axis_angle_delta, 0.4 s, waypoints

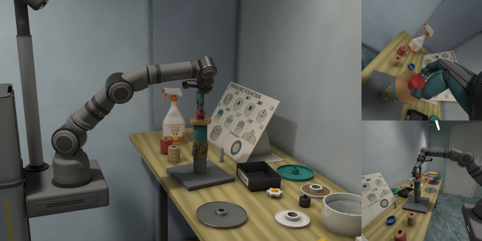R 559 -6 276, 0 0 -100, 31 95 0, 35, tips 12 15 105, 18 64 105, 3 63 106. Base. Camera -49 -1522 722, 31 91 -28, 94 -33 0

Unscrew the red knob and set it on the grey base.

position: -0.1 -0.1 0.0; rotation: 0.00 -0.01 -1.00 52.6; gripper: 4.8; thumb: 0.0 -0.7 0.0; index: 0.0 0.6 0.0; middle: 0.0 0.7 0.0
base: 0.0 0.0 0.0
